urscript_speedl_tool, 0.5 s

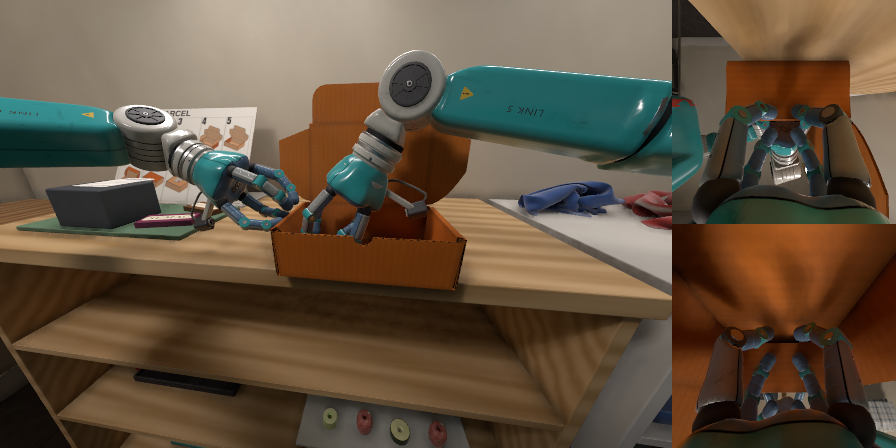R -18 133 308, -50 87 7, -70 -36 -61, 33, tips 0 -24 123, 23 0 123, 0 23 123, -23 0 123. L -76 90 315, 88 45 -13, -22 63 75, 28, tips 0 21 123, 19 0 123, 0 -20 123, -20 0 123. Base. Camera 162, 0 33 94, 100 0 0

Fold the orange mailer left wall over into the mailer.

speedl(in_tool([0.042, -0.058, -0.149, -0.13, -0.12, 0.01]), a=5) # right
rq_move(162) # right
set_thumb([0.000, -0.008, 0.000]) # right
set_index([0.008, 0.000, 0.000]) # right
set_middle([0.000, 0.008, 0.000]) # right
set_ring([-0.006, 0.000, 0.000]) # right
speedl(in_tool([-0.010, 0.004, 0.003, -0.35, 0.33, 0.00]), a=5) # left
rq_move(162) # left
set_thumb([0.000, 0.014, 0.000]) # left
set_index([0.021, 0.000, 0.001]) # left
set_middle([0.000, -0.012, 0.000]) # left
set_ring([-0.012, 0.000, 0.000]) # left
set_base([0.000, 0.000, 0.000])
